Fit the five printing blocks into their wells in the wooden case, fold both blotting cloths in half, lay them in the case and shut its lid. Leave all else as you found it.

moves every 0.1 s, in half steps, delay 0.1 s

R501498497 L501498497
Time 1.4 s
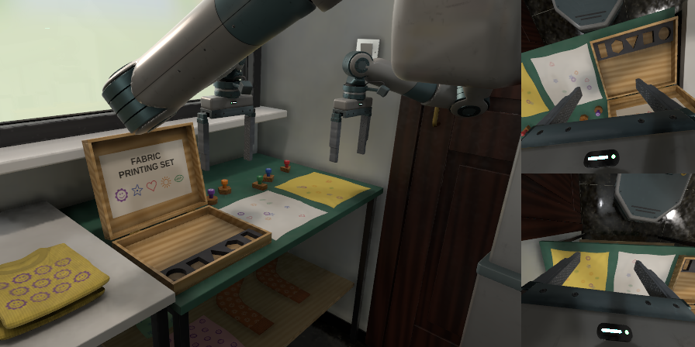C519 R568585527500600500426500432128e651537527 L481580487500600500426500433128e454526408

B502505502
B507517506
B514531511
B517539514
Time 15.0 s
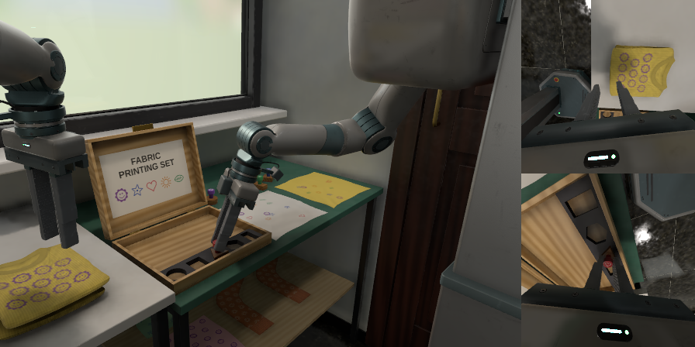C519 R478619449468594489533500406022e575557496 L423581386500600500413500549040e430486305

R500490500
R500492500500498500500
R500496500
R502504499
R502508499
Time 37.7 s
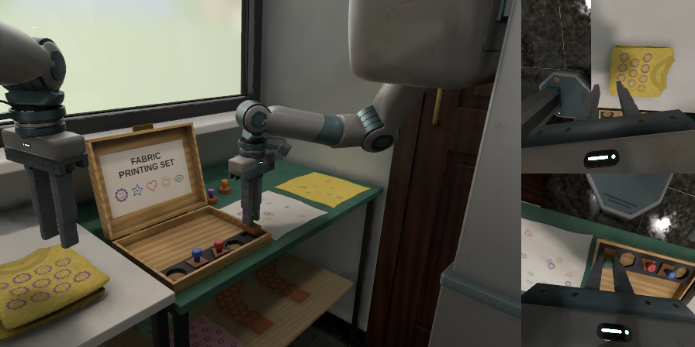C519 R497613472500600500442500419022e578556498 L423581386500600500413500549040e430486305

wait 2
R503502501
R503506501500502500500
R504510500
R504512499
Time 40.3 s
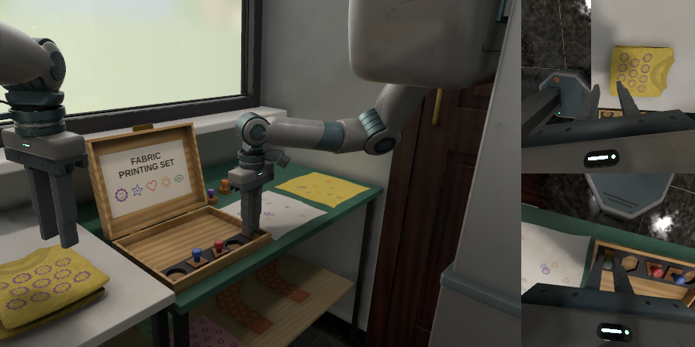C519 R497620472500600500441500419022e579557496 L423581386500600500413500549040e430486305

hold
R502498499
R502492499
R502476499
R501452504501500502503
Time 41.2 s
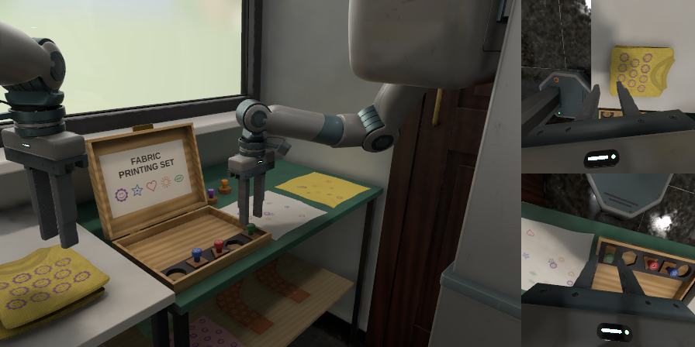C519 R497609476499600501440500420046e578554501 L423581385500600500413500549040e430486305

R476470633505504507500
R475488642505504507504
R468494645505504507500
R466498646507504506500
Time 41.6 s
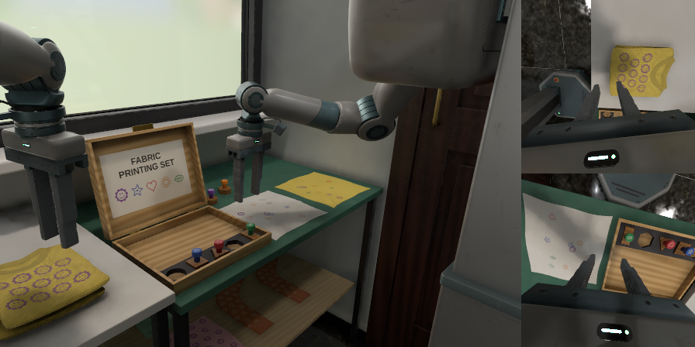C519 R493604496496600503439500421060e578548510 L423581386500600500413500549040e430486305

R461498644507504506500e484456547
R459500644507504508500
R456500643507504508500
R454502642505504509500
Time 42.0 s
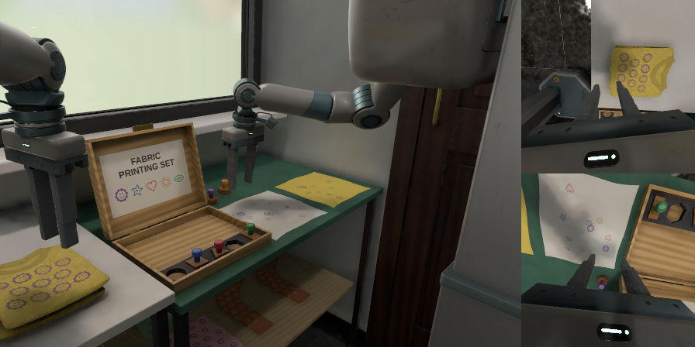C519 R486604519493600506437500422060e576542517 L423581386500600500413500549040e430486305

R451500641505504509500
R453502640505504509500
R455510633507504508500
R460522620507504506500
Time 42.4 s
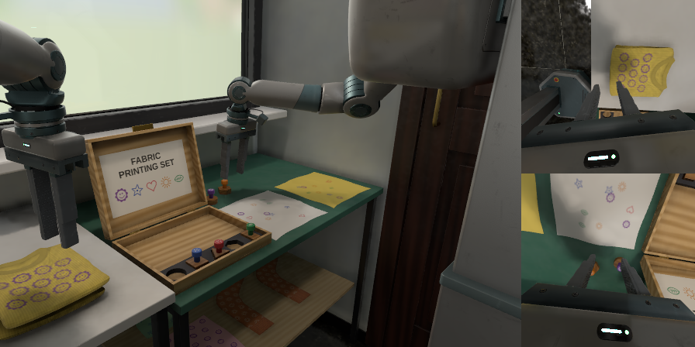C519 R478605541489599508435500424060e569535521 L423581386500600500413500549040e430486305

R472532588507504506500
R482536554
R494528524
hold
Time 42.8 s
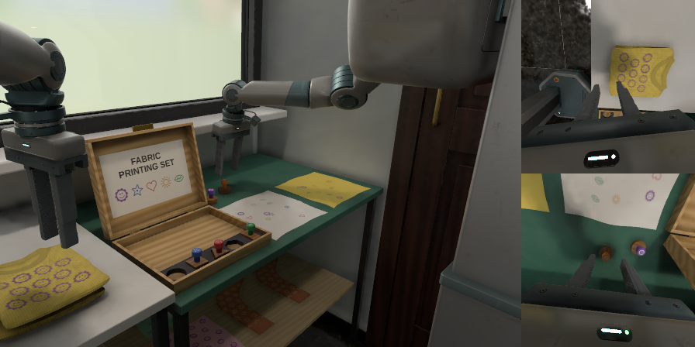C519 R474610555487599511434500425060e562532520 L423581386500600500413500549040e430486305

hold
hold
hold
R501512502500500500493
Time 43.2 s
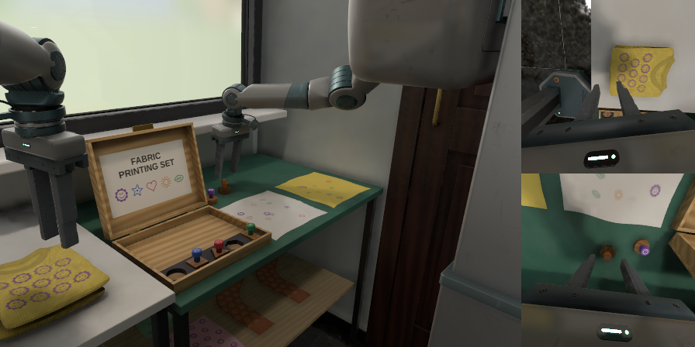C519 R473611556487598512434500425060e562532520 L423581386500600500413500549040e430486305

R500526504500500500483
R498540507
R497546508500500500493
R496544506
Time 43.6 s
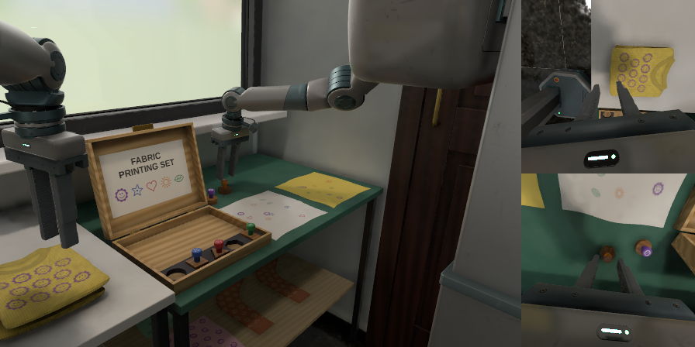C519 R473615557487598512434500425036e559533518 L423581386500600500413500549040e430486305

R498536505
R499522503
hold
hold
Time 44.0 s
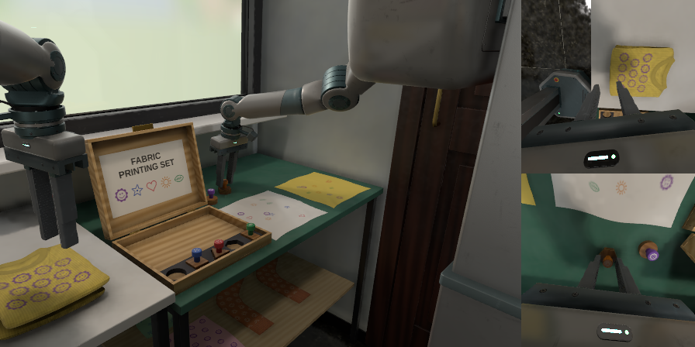C519 R472621557487599511434500425036e556533516 L423581386500600500413500549040e430486305

hold
hold
R504500499500500500478
hold
hold
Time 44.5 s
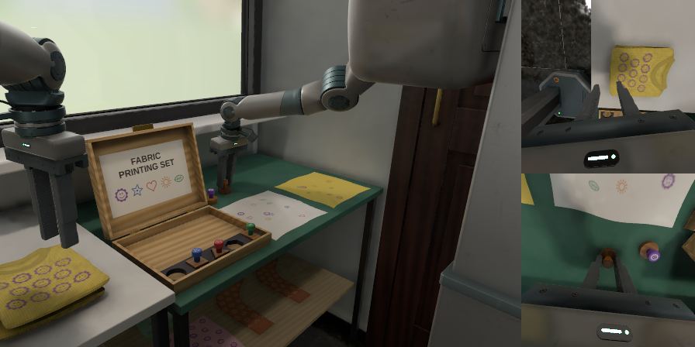C519 R472622557487598512434500425022e556533516 L423581386500600500413500549040e430486305

hold
R504488499500498500500
R504468499
R504436494500494500500
R506402487499492503500e536484538
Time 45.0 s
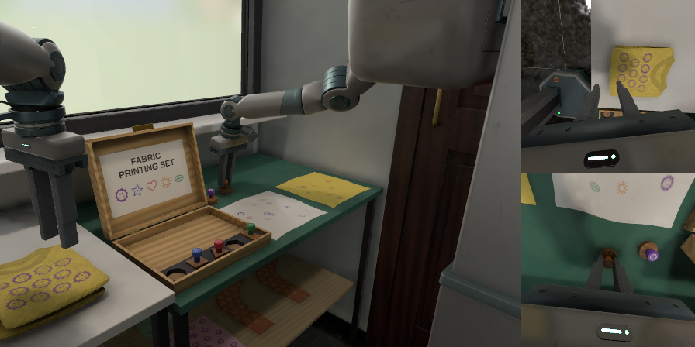C519 R472618557487598512435501424022e558533517 L423581386501600500413500549040e430486305

R515394460498488501500
R528406427498484501500
R540436392500480500500
R547464371500480500500
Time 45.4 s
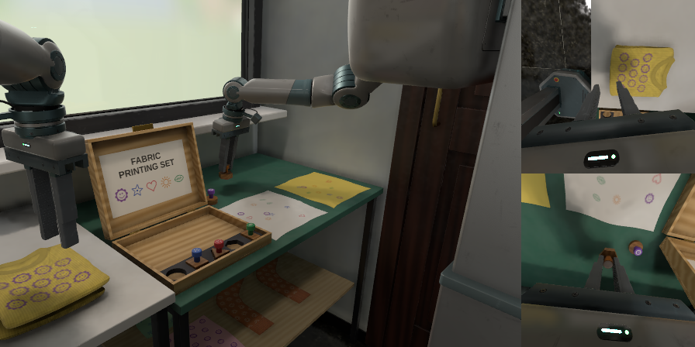C519 R475603549485598511441500420022e568533522 L423581386500600500413500549040e430486305

R551486358499480498500
R551496354497480499500
R549500353497480499500
R542500353497480499500e534536476
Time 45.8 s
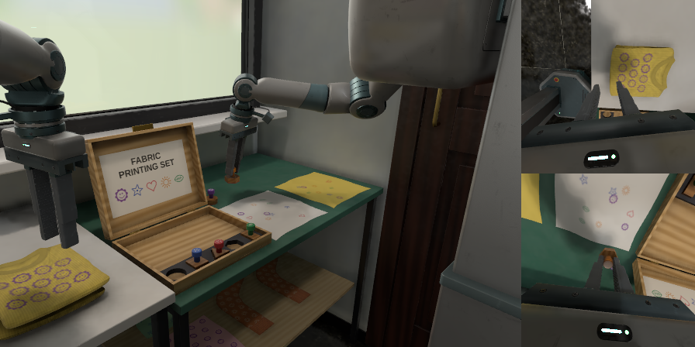C519 R482601527485598510450501414022e578540520 L423581385501600500413500549040e430486305

R532500349497480499500e519534471
R523500348497480499500e504532466
R516500346498480501500
R510500346500480500500
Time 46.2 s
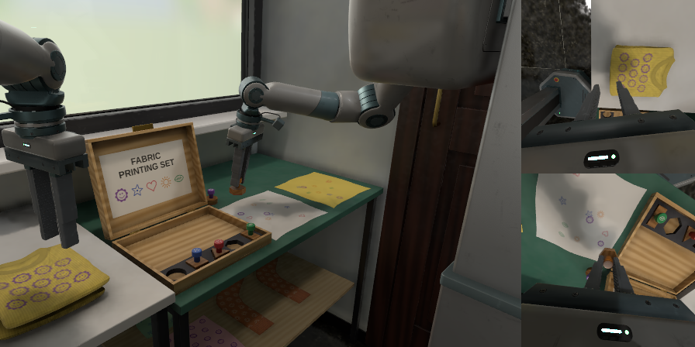C519 R486602503484598507459500409022e580545515 L423581386500600500413500549040e430486305

R508500347500480500500
R508500347500480500500
R506504354500480500500
R507512362498480501500
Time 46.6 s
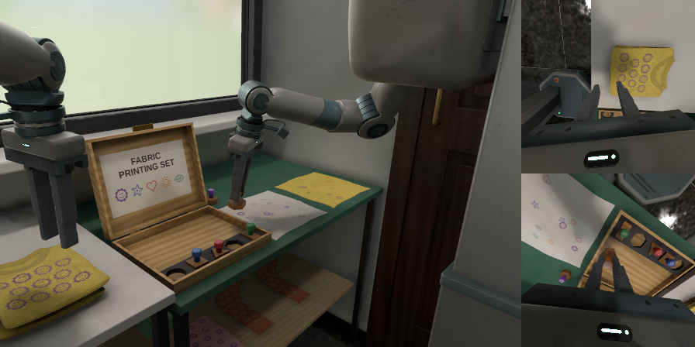C519 R487602479483598506469501405022e577551506 L423581386500600500413500549040e430486305

R505526385498482501500
R506540414497486499500
R504550443497490499500
R503552469500494500500
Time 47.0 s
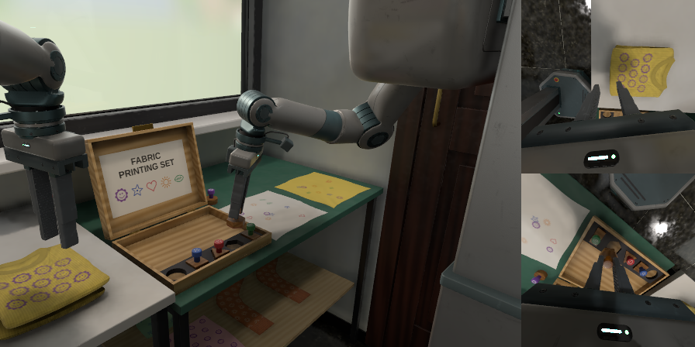C519 R488607463483598504478500403022e574555498 L423581385500600500413500549040e430486305

R502544484
R502528495501498502500
hold
hold
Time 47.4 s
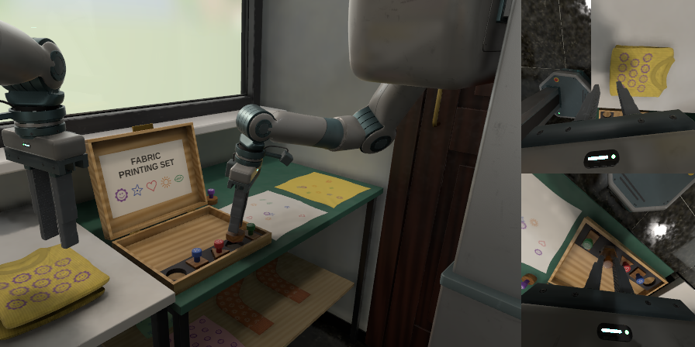C519 R487613461483598504479500402022e575556496 L423581386500600500413500549040e430486305

hold
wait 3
R502502499
R500506500
R500512500
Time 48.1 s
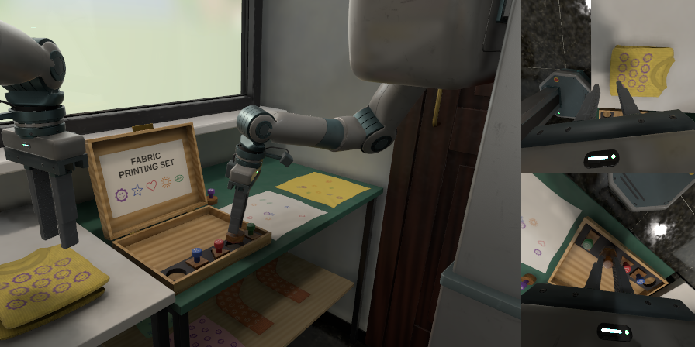C519 R487614462483598504479500402022e575556496 L423581386500600500413500549040e430486305

R500512500
R502514499
R502512499
R502514499e496498501
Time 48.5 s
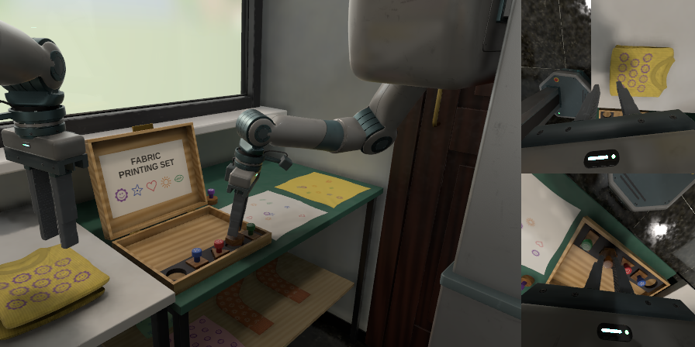C519 R487616462483598504479500402022e576557496 L423581386500600500413500549040e430486305

R502514499
R503514501
R503514501
R503512501
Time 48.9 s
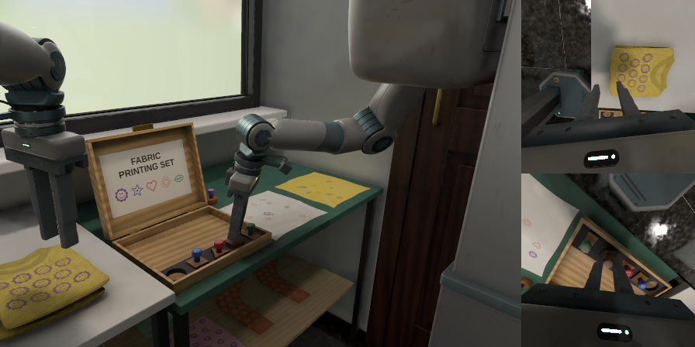C519 R487619462483598504479500402022e576557496 L423581386500600500413500549040e430486305

R502512499
R502508499
hold
R502498499
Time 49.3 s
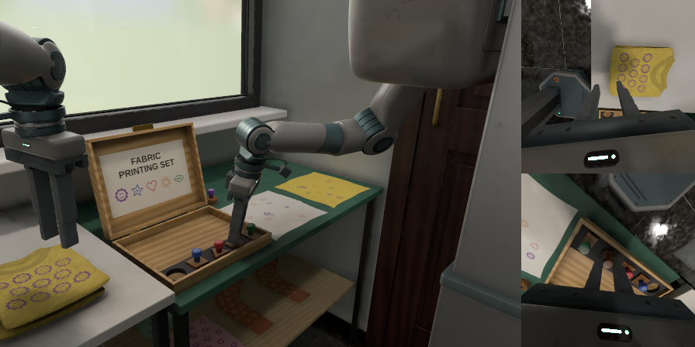C519 R487620462483598504479500402022e576557495 L423581386500600500413500549040e430486305

hold
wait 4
R503498501500500500511
hold
R503496501
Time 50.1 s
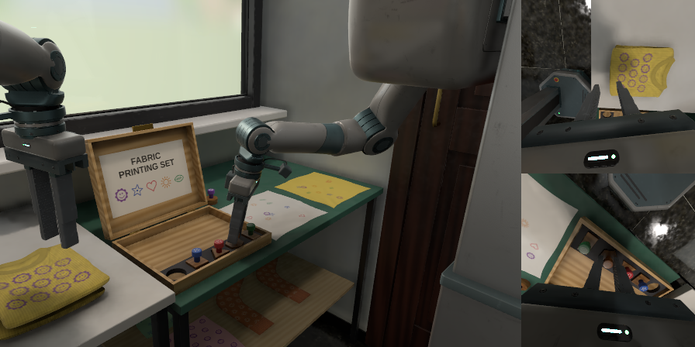C519 R487620461483598504479500402033e576557495 L423581386500600500413500549040e430486305

R503484501
R503466501
R502438510501496502500
R501414525499492503508
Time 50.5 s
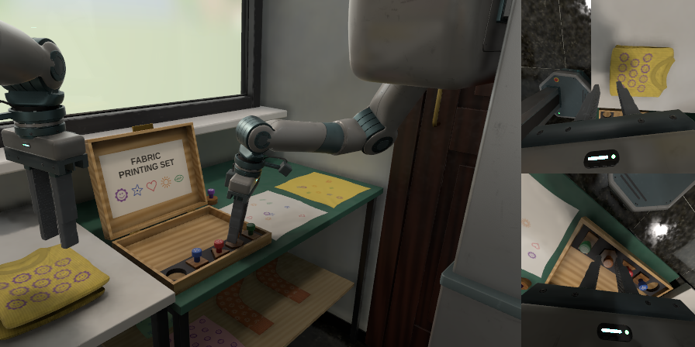C519 R487617462483598504479500402033e575556496 L423581386500600500413500549040e430486305

R499412558500486504500
R498430591500480506507
R498458618498478507500
R497478632498476507506
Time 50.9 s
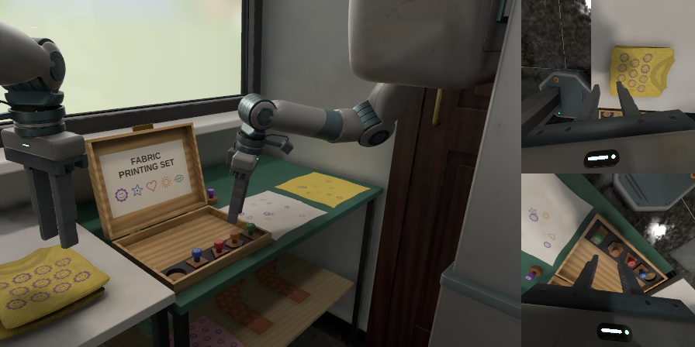C519 R487605471480598502487500401046e577551507 L423581385500600500413500549040e430486305

R498490640499476509500
R498496640499476509505
R496496641499476509500
R493498638499476509503
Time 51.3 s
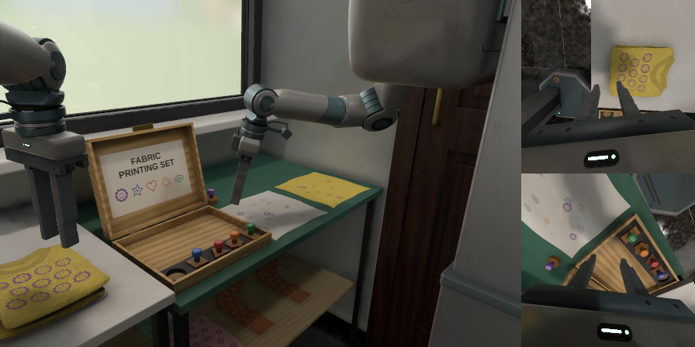C519 R486604492476597498500498400057e585543519 L423581386500600500413500549040e430486305

R482498638501476508500
R468500634501476508500
R450502626501476508500
R432504618499476509500
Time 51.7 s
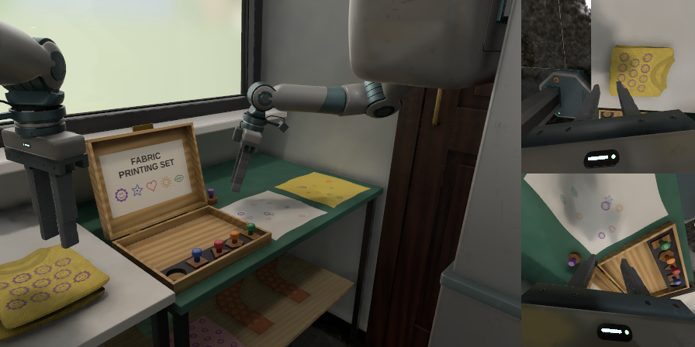C519 R483604514473596495514498401060e585536526 L423581386500600500413500549040e430486305

R423512607500476511500
R423522594500476511500
R440532572501480508500
R460538547502486506500
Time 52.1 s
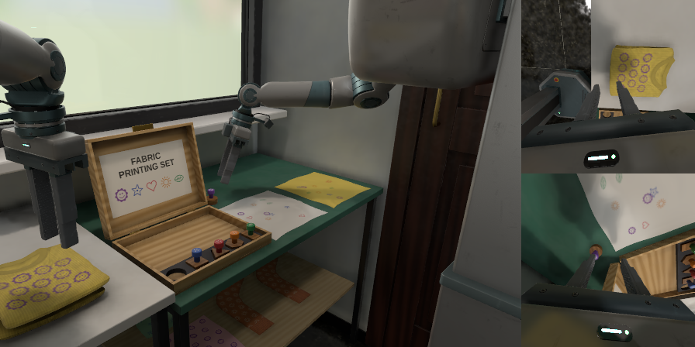C519 R471606531469595490527498404060e574531526 L423581386500600500413500549040e430486305

R481532524
hold
hold
R502502499
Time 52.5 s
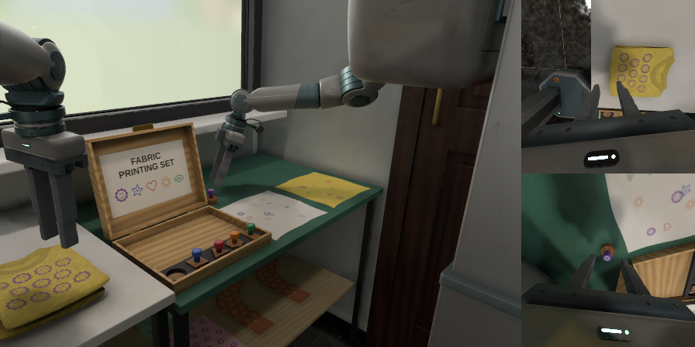C519 R467611535468594489532499405060e570531525 L423581386500600500413500549040e430486305

R502500499
hold
R502502499500500500493
R497512497
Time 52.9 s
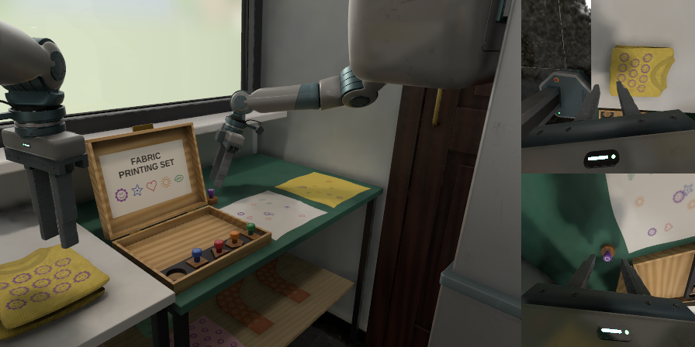C519 R467612535468594489531500405060e570531525 L423581386500600500413500549040e430486305

R492526495501498502489
R486538492
R486546492501498502493
R486542492
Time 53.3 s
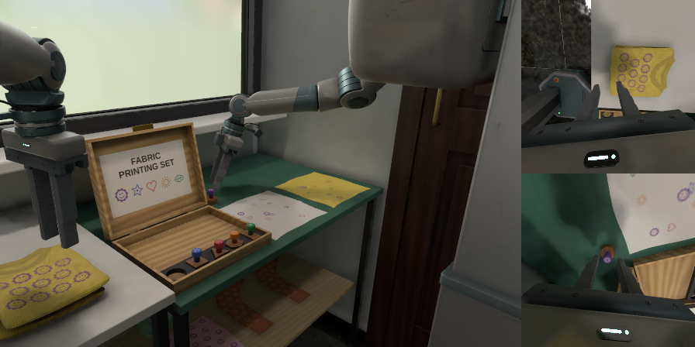C519 R465616535467594489532500405036e567533522 L423581386500600500413500549040e430486305

R492534495500500500500
R494520496
hold
hold
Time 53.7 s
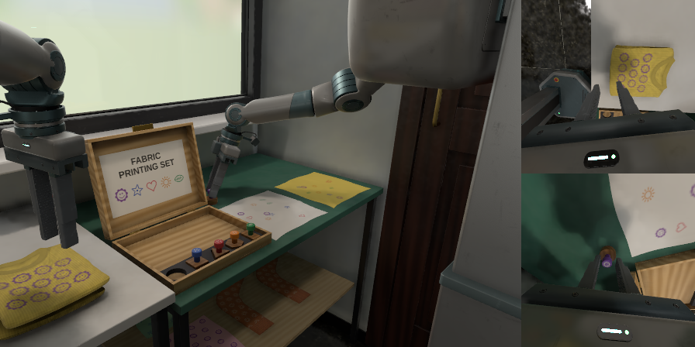C519 R463621534467594489532500405036e564534519 L423581386500600500413500549040e430486305

hold
R502498499500500500478
hold
hold
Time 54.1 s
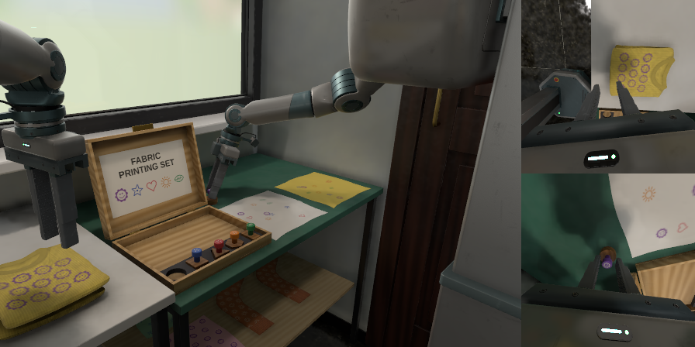C519 R463621534468594489532500405022e564534519 L423581386500600500413500549040e430486305

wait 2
R502484499
R504462500500502500500e509486518
R507428497500506500500e523478532
R516400492500508500500
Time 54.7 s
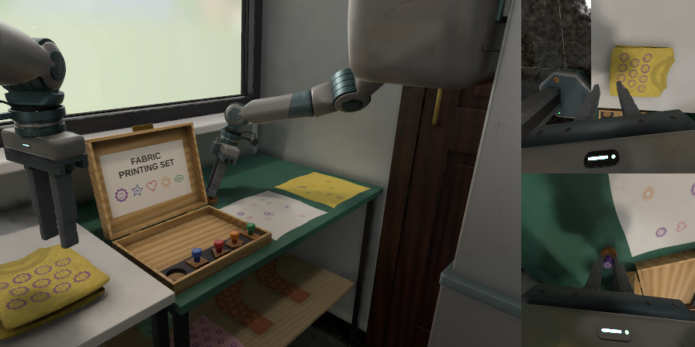C519 R463619534468594489532500405022e566533521 L423581386501600500413500549040e430486305

R536396471498512501500
R562410449498516501500
R584440423498520501500
R595466406498520501500
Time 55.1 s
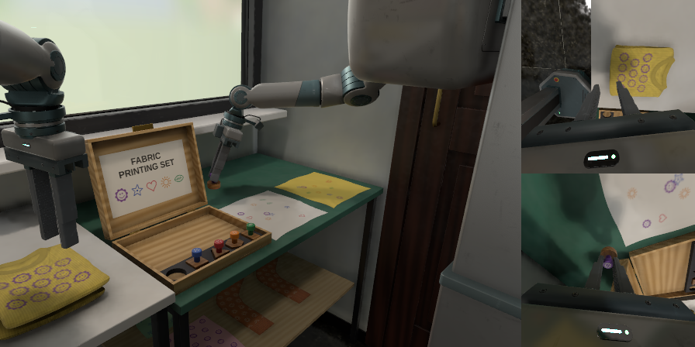C519 R468604529467594492525500403022e578532527 L423581386501600500413500549040e430486305

R584486389498520501500
R561496374499520498500
R527500363499520498500
R495500358499520498500
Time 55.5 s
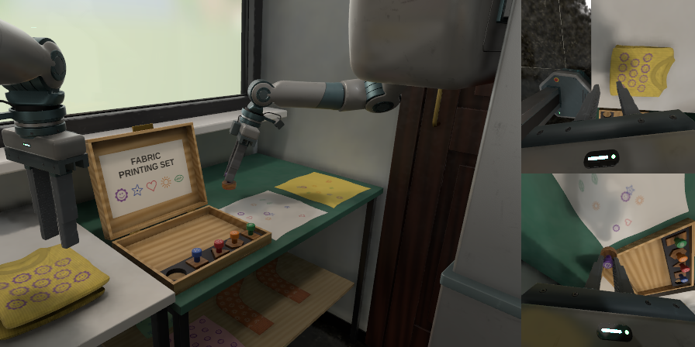C519 R480601512466594496514500401022e588538524 L423581386500600500413500549040e430486305

R473500358498520501500
R463500358498520501500
R459498359500520500500
R460498361500520500500
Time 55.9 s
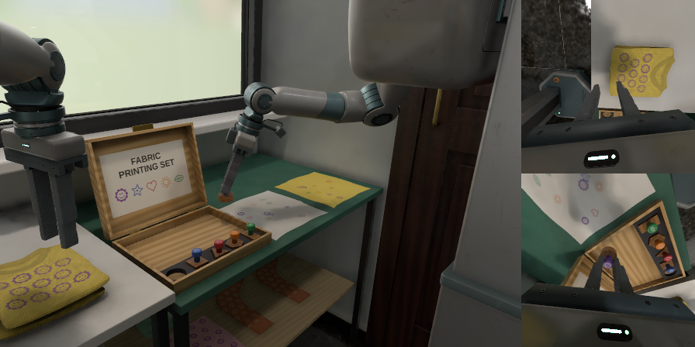C519 R477602490466594499503500400022e579546513 L423581385501600500413500549040e430486305

R460498361501518502500e424536413
R461498359501518502500
R459498359501518502500
R459498359500520500500
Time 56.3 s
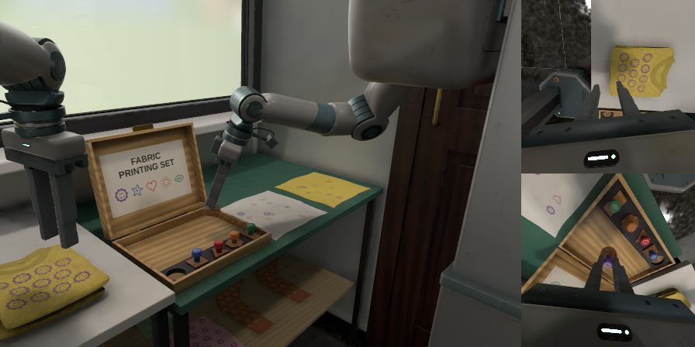C519 R470602468466594503493500400022e568552499 L423581386500600500413500549040e430486305

R459498359500520500500
R460498361498520501500
R462504367498518501500
R466514378501518502500e442508394
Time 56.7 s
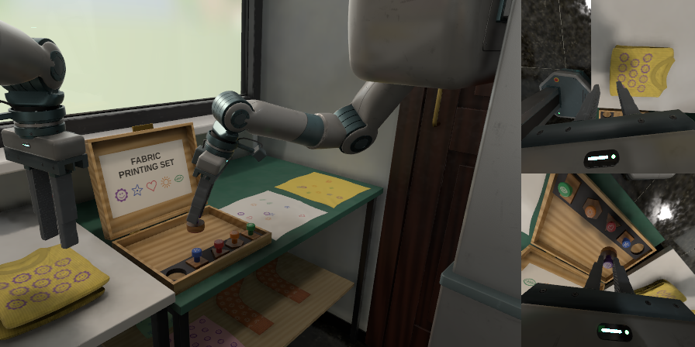C519 R463602446467594506482500402022e557556481 L423581385500600500413500549040e430486305

R473528401501516502500
R481542428501512502500
R490548457
R495550476498504501500
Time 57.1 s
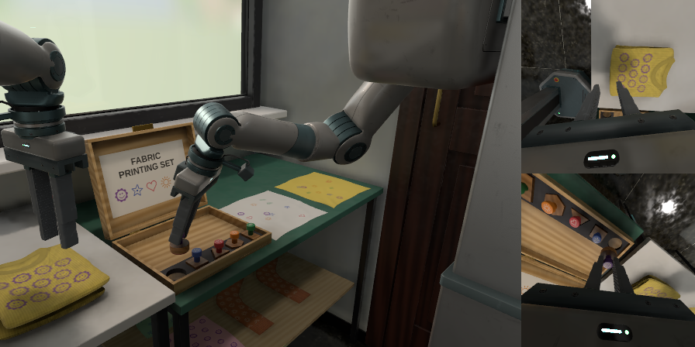C519 R458607430467594509474500404022e552557468 L423581385500600500413500549040e430486305

R500538489
R501522497500502500500
hold
hold
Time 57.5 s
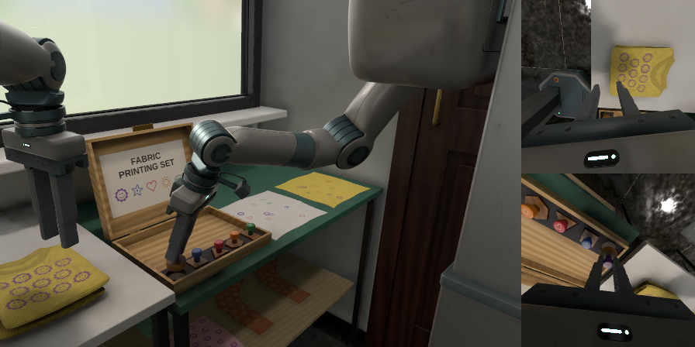C519 R458613428467594509472500404022e552558466 L423581386500600500413500549040e430486305

hold
hold
R503502501
R503506501
R503510501
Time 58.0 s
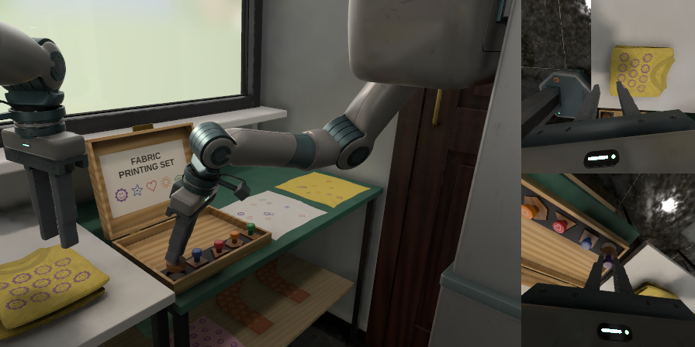C519 R457613428467594510472500404022e552558466 L423581386500600500413500549040e430486305

R503512501
R503512501
R503512501
R503512501
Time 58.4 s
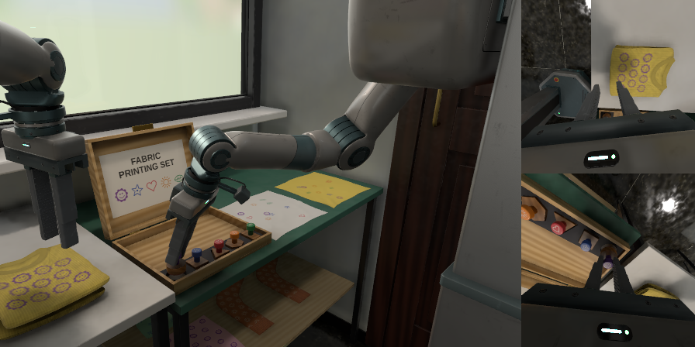C519 R457615429467594510472500404022e553558466 L423581386500600500413500549040e430486305

R502512499
R502512499
R502512499
R502512499
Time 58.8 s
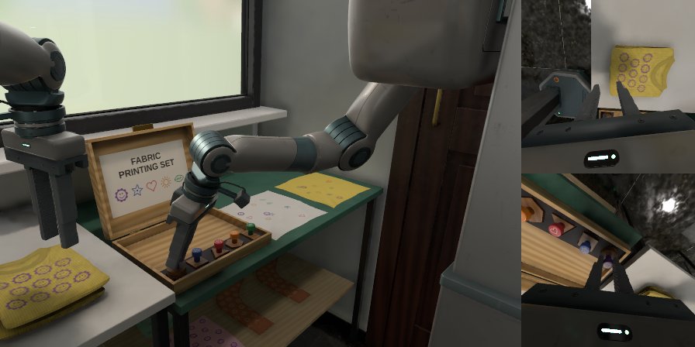C519 R457618429467594510472500404022e553558465 L423581386500600500413500549040e430486305

R503512501
R503512501
R503512501
hold
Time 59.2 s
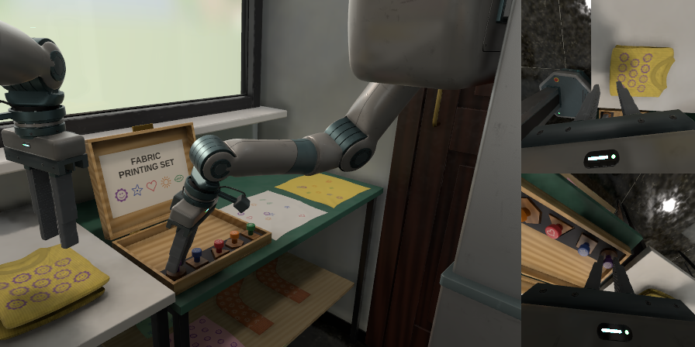C519 R457620429467594510472500404022e553559465 L423581386500600500413500549040e430486305

R502498499
hold
hold
hold
